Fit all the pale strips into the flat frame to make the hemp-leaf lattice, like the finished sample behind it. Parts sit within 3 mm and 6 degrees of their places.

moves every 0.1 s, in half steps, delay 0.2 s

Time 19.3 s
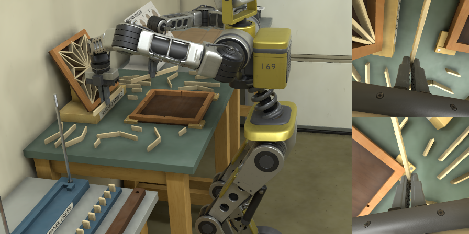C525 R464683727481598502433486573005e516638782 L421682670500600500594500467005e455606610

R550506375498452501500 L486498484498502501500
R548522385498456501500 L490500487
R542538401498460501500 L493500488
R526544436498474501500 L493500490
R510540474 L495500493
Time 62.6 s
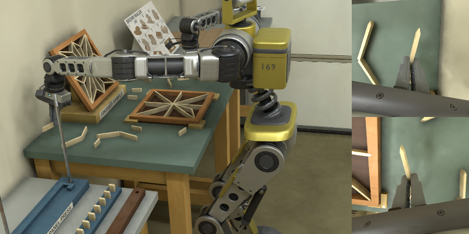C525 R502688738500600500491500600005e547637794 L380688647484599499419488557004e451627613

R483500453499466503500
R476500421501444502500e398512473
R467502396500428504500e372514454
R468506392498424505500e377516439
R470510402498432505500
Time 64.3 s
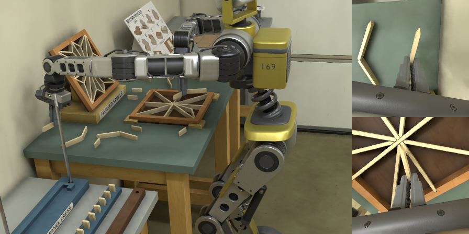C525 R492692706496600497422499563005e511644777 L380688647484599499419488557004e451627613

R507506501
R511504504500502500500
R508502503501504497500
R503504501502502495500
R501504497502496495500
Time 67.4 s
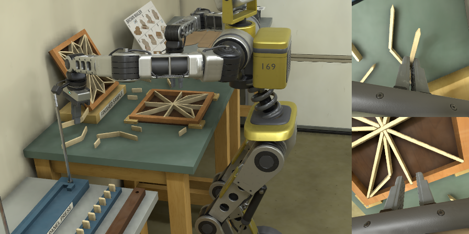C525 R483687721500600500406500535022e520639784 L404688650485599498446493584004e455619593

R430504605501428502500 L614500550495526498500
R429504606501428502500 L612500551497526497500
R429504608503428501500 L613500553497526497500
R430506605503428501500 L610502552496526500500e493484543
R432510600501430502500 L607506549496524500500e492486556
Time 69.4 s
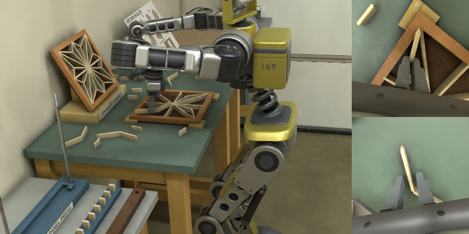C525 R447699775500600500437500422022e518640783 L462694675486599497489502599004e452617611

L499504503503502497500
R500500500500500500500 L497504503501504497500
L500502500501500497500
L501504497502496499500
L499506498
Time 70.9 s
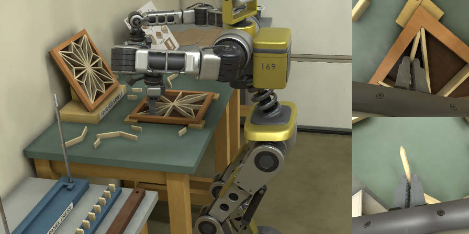C525 R447688775500600500436500423005e519636784 L462699675489599499490500599004e452620610

L499502498500500500510
L499502498500500500508
hold
hold
R503500497500504500500 L501496502
R514500476500520500500 L501474502
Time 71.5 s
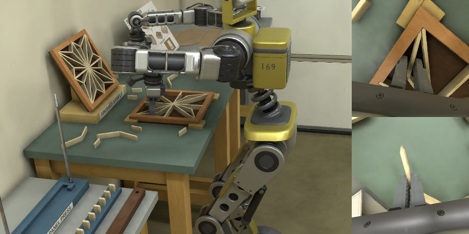C525 R447688775500600500436500423005e519636784 L462699675489599499489500599012e452620609

R529500452499540498500 L496452500500498500500
R548498426499560498500 L471448484499480498500
R560498408497576499500e526496515 L446458471500462496509
R564500397497586499500e519500509 L425474463500450496500e508488455
R565500395497588497500e509506505 L415488456500442496500e507496457
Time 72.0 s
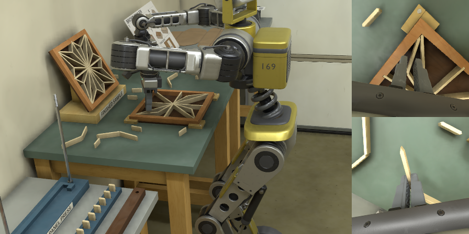C525 R457688760500600500410500457005e523636786 L456689672491600497475500597017e453616604

R565500395497588497500 L413498455503438497500e506504464
R566500397497588499500 L413504457503440497500
R564500397497586499500 L414504459503442497500
R561500401497582499500 L416504458502442499500
R560500404497582499500 L419504459502442499500
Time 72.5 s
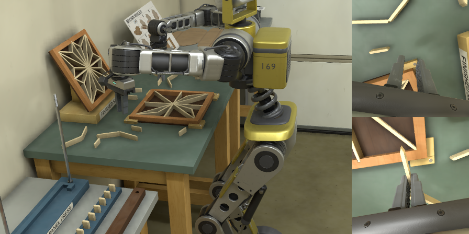C525 R473688734500600498404500529005e524638787 L435688661497600496431501572021e454616596

R560502404497582499500 L419506459504444498500
R560502404497582499500 L418506462504446500500
R560504404498582501500 L425512463504448500500
R559508406498582501500 L433518468503454501500
R545514428498564501500 L451522478502468499500
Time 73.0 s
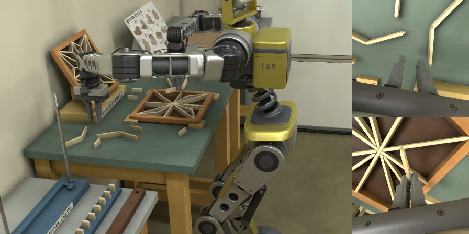C525 R489689707497600497451501587005e513642779 L412689650500600498404501526021e454620594

R527518457499538498500 L474522490500482500500
R513514481499518498500 L490514498
R504506494 L497504499
L499500498501500502500
hold
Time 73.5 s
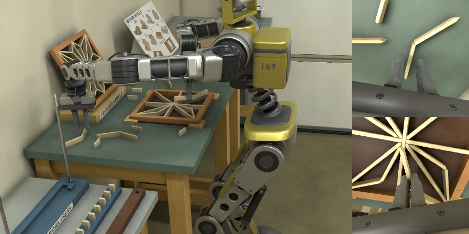C525 R498692694496600498490502599005e501648766 L403694646501600499400501505021e453624597

R498500501 L500500500
R498504501 L501506497
R498508501e500496500 L500512491
R501510502 L500520491
R501508502 L500524496
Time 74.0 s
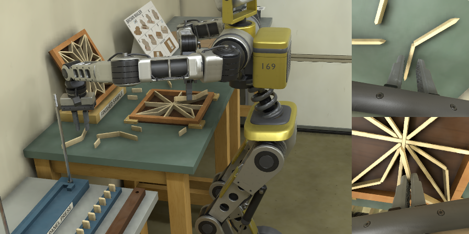C525 R498693694496600498490502599005e501648766 L403695646500600500400500505021e453624596

R504506505 L500522500
R507502506500498500500 L498516501
R509502505501498497500 L500510500
R503504503503500497500 L500504500500500500478
R499506503503502497500 L500502500
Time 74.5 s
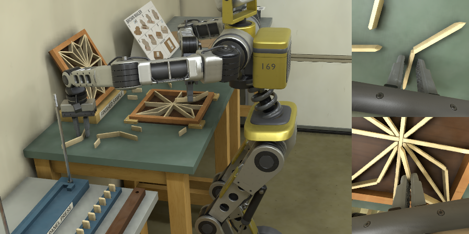C525 R499694695497600498489502599005e502648767 L403700645500600500400500505021e453627596

R499504503501504497500
R500502500501502497500
R501504497501496497500
R501506497
R497506499500502500500 L500498500
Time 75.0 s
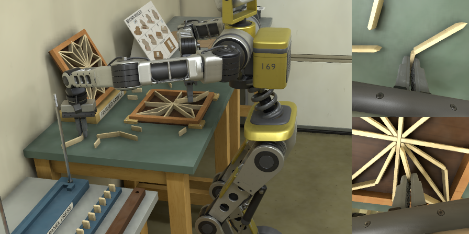C525 R499695695499600500490500599005e502648767 L403700645500600500400500505004e453627596

R497510499 L500484500
R497512499 L500462500
R499512498 L500448500e506470493
R500512500 L500444500e505468496
R500508500 L500462500
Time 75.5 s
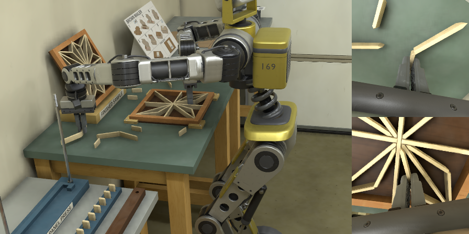C525 R498698694500600500490500600005e502650766 L403693645500600500400500505004e454624595

L500484500
hold
R500502500500500500500
R500502500500500500510
R500500500500500500508
hold
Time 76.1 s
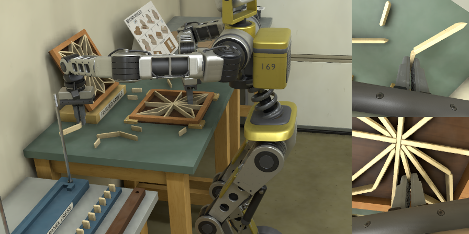C525 R498699694500600500490500600005e502651766 L403688645500600500400500505004e454621595

hold
L501500502
R500480500 L520500506500514500500
R499456503 L544500511502534499500
R497446534 L576498519502556499500
R498450575500500500509 L602498527502574499500
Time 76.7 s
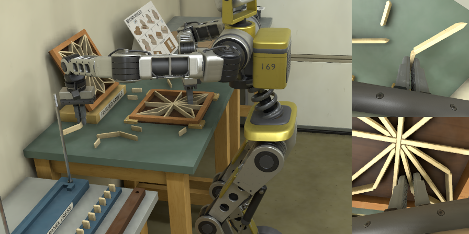C525 R498696695500600500490500600013e501648766 L407689646500600500401500513004e455621592

R498468606 L617498532501584497500
R497490617 L619500531501588497500e509490481
R503502621 L619500531501588497500e505490491
R512504621 L620500530501588497500e500494504
R525504620 L620500530498588496500e495494513
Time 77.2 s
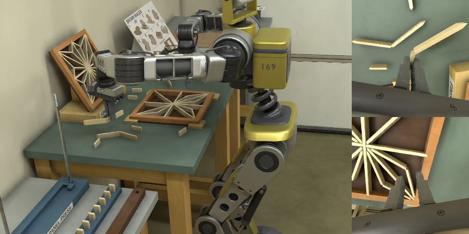C525 R498687715500600500490500600022e520642784 L432688652501600501429500571004e457619586

R536504617 L620498530498588496500e491492528
R550504613 L619500531498588496500
R560504607502502499500 L619500531499586498500
R563510599 L613504529499582498500
R559516590 L605510526498578496500
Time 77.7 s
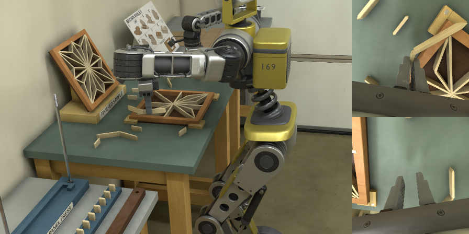C525 R508689751500600499490501600022e569632794 L468688661503600498514502599004e455617595

R543522564 L576516519498558496500e489502564
R522524536 L544518511501532497500
R508518514 L519514505502514499500
hold
R500500500500500500500
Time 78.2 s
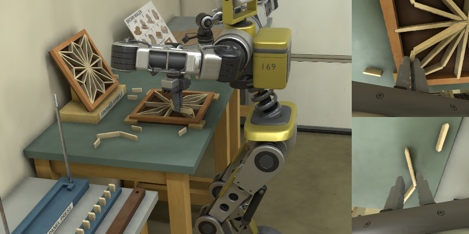C525 R519694768500600500491500600022e587625788 L489692666502600496562502578004e452618609

R500500500
hold
R504506500 L500504500
R509514500 L500508500
R508520499 L500510500
R504524498 L498510501
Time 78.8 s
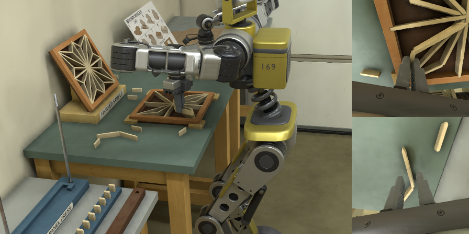C525 R520695768500600500491500600022e588625788 L489693666502600496563501578004e452619609

R502522499 L498506505500502500500
R500516500 L498502510
R500508500 L497502508503502501500
R500504500500500500478 L499504503
L501504502503498503500
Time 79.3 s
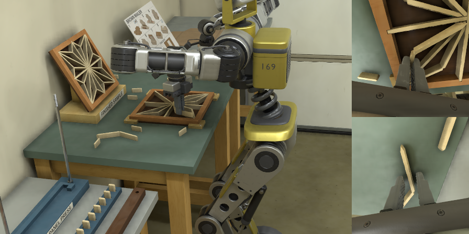C525 R521700768500600500491500600022e587625788 L489694667502600496563502577004e452620610

L503504501503496501500
L500502500503498501500
L497504499503504501500
L497506499
L501506497500498500500
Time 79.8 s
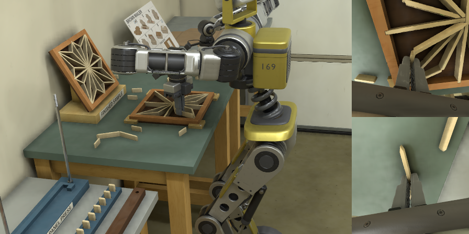C525 R521700768500600500491500600005e587625788 L489695668501600499563500578004e452620609

R501484502 L503508497
R501462502 L501512497
R500448500e510504493 L500514500
R499444498 L500514500
R500462500
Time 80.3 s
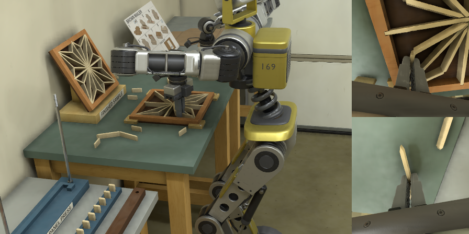C525 R521695768500600500491500600005e589625787 L489698667501600500563500578004e451622609

R500486500
hold
hold
L500502500500500500510
L500502500500500500508
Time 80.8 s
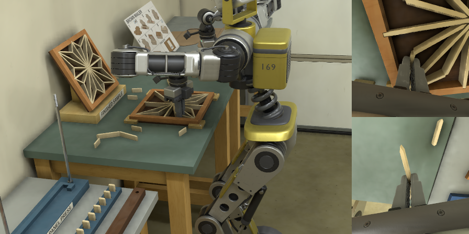C525 R521688768500600500491500600005e590625787 L489699667500600500563500578004e451623609

R499500498 L500500500
R484500483500506500500 L500480500
R464500463500516500500 L497456499
R442500438501528502500 L471448489500496500500
R422500417502538504500 L439452476500490500509
